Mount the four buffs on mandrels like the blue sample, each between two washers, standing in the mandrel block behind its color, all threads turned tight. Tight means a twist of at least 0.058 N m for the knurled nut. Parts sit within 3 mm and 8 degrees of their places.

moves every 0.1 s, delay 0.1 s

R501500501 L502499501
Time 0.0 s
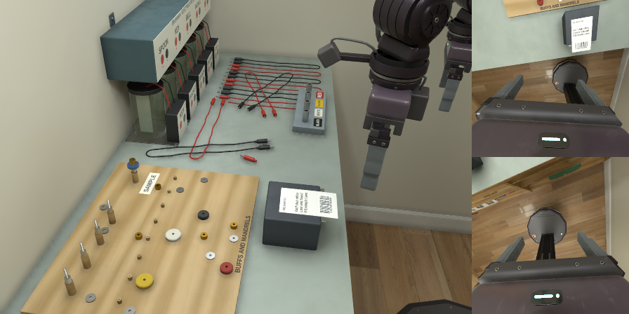C535 R610598454500600500538500593110e660492503 L547584373500600500538500593110e602503322

R502497501 L502497501
R502491500e499492500 L501491500e498491502
R502483500e498483500 L501482500e498483502
R501477500e499479500 L502476500e499478502
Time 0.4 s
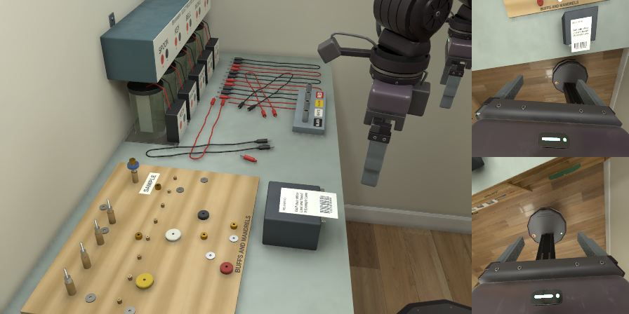C535 R610595454500600500538500593110e660490504 L547581373500600500538500593110e603502322

R502475500e502479500 L502474501e500477503
R502476501e501480500 L502476501e499478503
R501479501e499480500 L502479501e498479502
R501480501e498480499 L501480500e498480501
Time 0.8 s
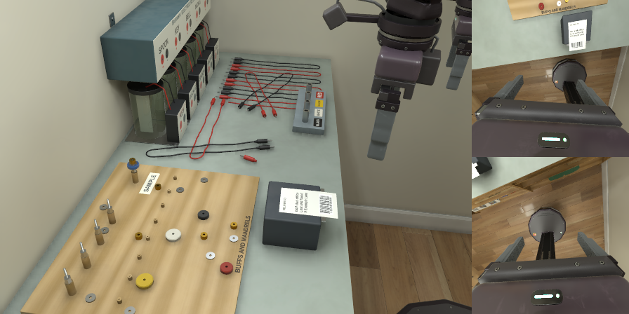C535 R610585454500600500538500593110e661481504 L547571373500600500538500593110e603492323

R501480500e498480499 L501480500e498480501
R502481500e498480500 L502481500e498480501
R502486500e494481499 L502486501e496482500
Re494489499 L502493501e496490501
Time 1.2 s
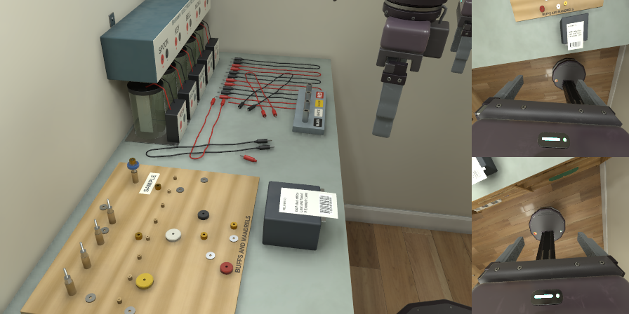C535 R610576454500600500538500593110e661472504 L547562373500600500538500593110e603483323

hold
hold
hold
hold
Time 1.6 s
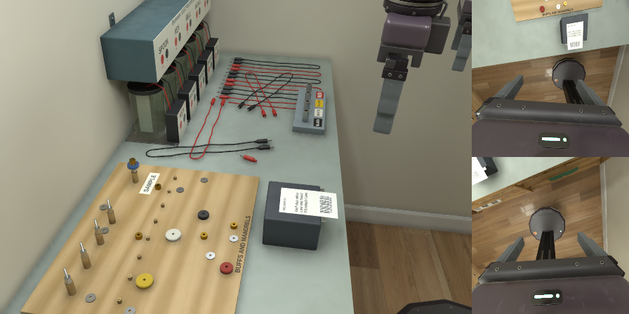C535 R610576454500600500538500593110e659469503 L547562373501600500538500593110e602481322

hold
B501503495
B503507485
B505512474
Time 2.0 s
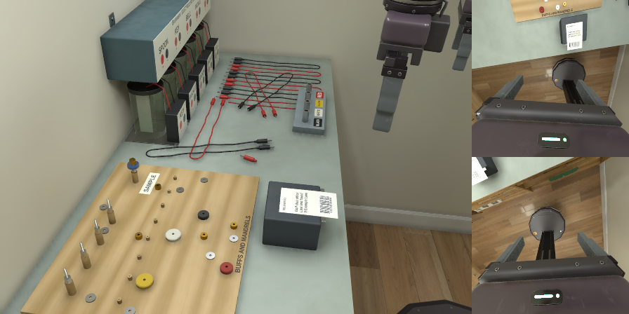C535 R611576455500600500540500592110e660469503 L546561375500600500540500592110e600481323

B507516464
B508521455
B510525446
B512527439
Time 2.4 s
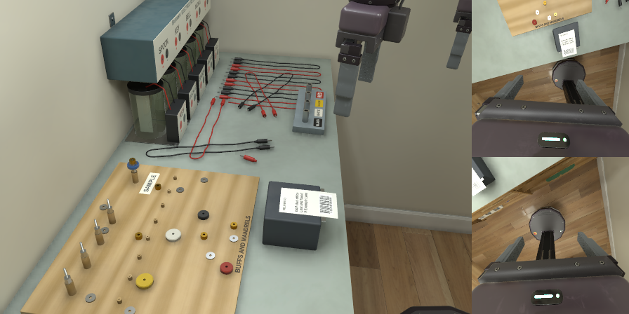C535 R610576456500600500550500587110e664469499 L537562384500600500550500587110e587481325

B514530434
B515532429
B515534425
B516534423
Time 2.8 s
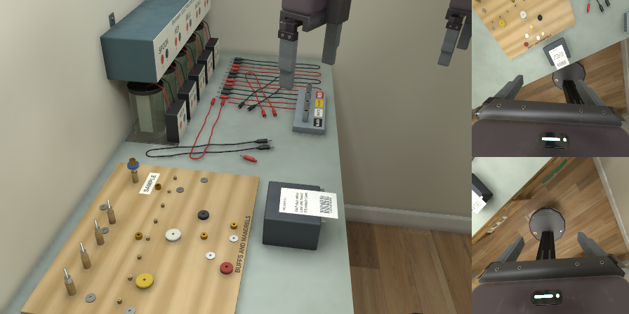C535 R610576458500600500567500574110e671469489 L523562403500600500567500574110e561481335

B516534423
B516534424
B515534425
B514532429
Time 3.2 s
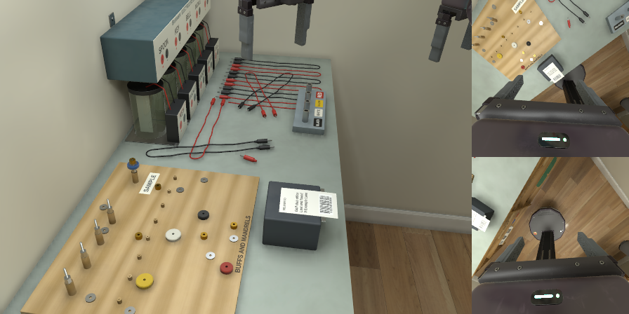C535 R610576461500600500583500556110e678469476 L512562428500600500583500556110e534481353

B513529435
L502499499 B512526442
B510523449
B508519457
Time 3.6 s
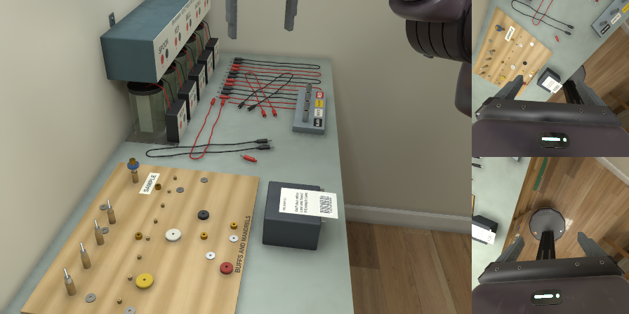C535 R610576463500600500592500539110e680469465 L508562450500600500592500539110e514481373

B506515467
B504510477
B502506488
hold
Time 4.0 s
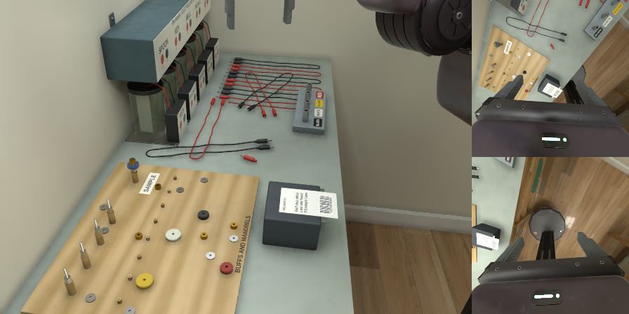C535 R611576464500600500595500530110e681469458 L508562461500600500595500530110e505481385

hold
hold
hold
hold
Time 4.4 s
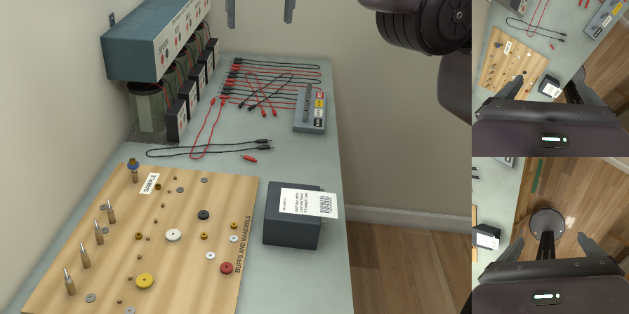C535 R611576464500600500595500530110e681469458 L509562460500600500595500530110e505481385

hold
L500499499
L497498498501499501500
L492496496501497502500
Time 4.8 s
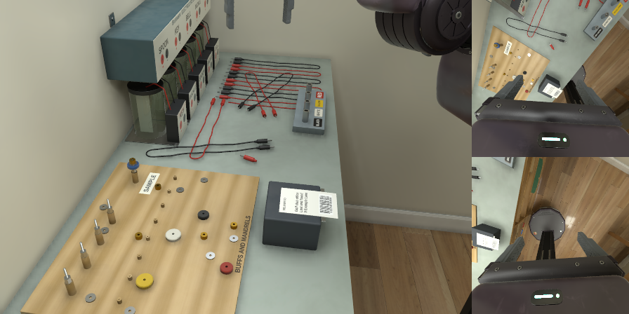C535 R611576464500600500595500530110e680469458 L508562461500600500595500530110e505481385

L487495495501496502500e503497495
L481495494502494503500e504497492
L476494491503493504500e503498489
L471492489503492504500e503498486
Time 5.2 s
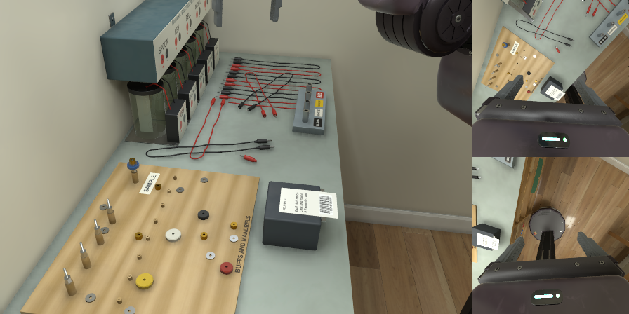C535 R611576464500600500595500530110e680469458 L500560459496600502593503538110e505481382

L467491486504490505500e504498485
L463491482504488505500e504499482
L461491477504488505500e504500481
L458491473504487506500e505502479
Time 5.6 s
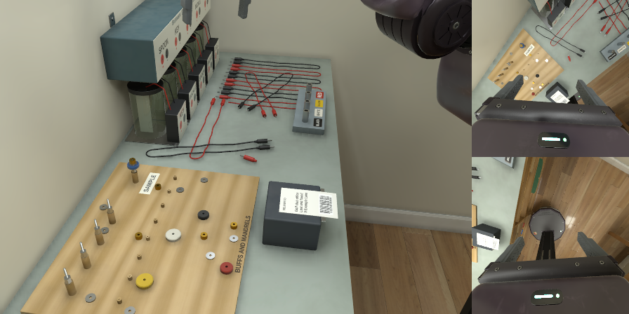C535 R611576464500600500595500530110e680469458 L484557452489599507585506552110e507480374

L457492468504485506500e505504477
L457493462504484505500e505505475
L457496457504484504500e505507474
L459500452504484504500e505510473
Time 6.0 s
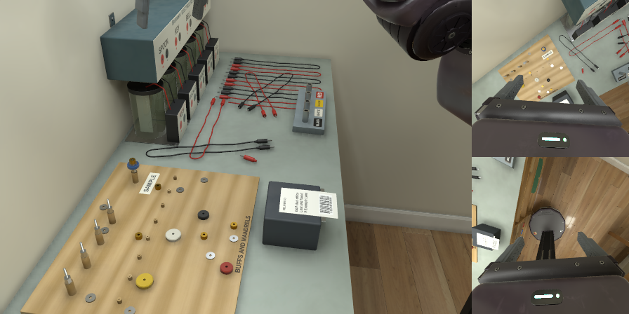C535 R611576464500600500595500530110e680469458 L462554434479597510568507573110e510483359

L462505448504483503500
L466510445503483502500
L471515444502483501500e504517475
L476520443502484500500e504520475
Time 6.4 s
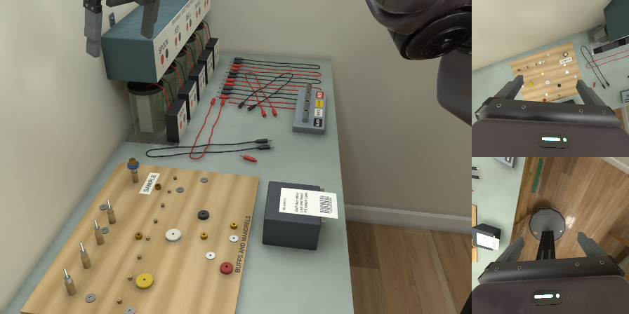C535 R611576464500600500595500530110e680469458 L448557413474596509550505587110e512488350

L481526444502484499500e504522476
L486531445502485498500e503523478
L492535448501486497500e502525479
L498539452500487496500e502525482
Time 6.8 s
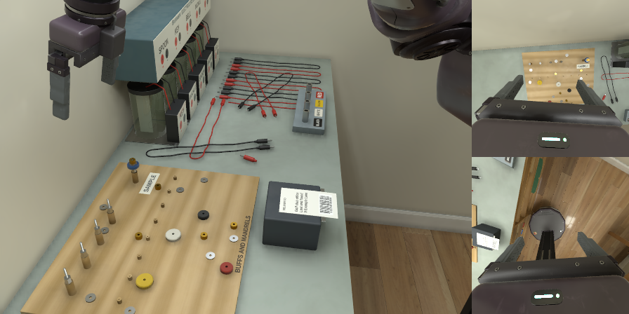C535 R611576464500600500595500530110e681469458 L440570388475597507528500596110e514498338

L503542456500488495500e502526484
L507543461500490494500e501527486
L510544467500491494500e501527488
L513544472500492494500e501526490
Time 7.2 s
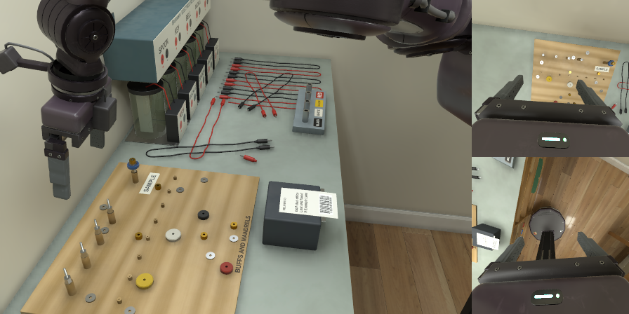C535 R611576464500600500595500530110e680469458 L441590370482598504511498599110e516509330

L515541477499494494500e501524492
L516538481499495494500e500523494
L517535485499496495500e500519496
L516532488499496495500e500517497
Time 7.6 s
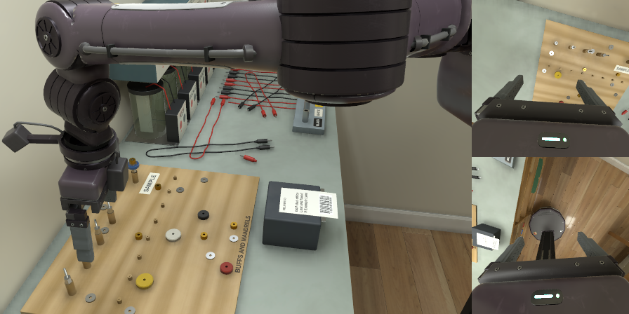C535 R611576464500600500595500530110e681469458 L447608361491600502502498600110e516521326

L515528491499497495500e499517498
L513522494499498496500e499513499
L511518495500499497500e500510499
L509513496500499498500e500509499
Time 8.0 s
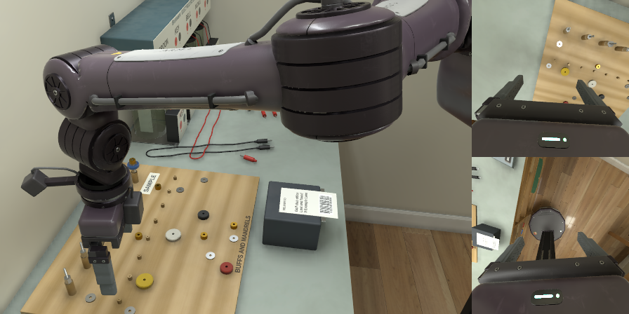C535 R611576464500600500595500530110e681470458 L453620357498600500498500600110e517527325

L507508497e499506501
L504504499500500499500e499503500
hold
hold
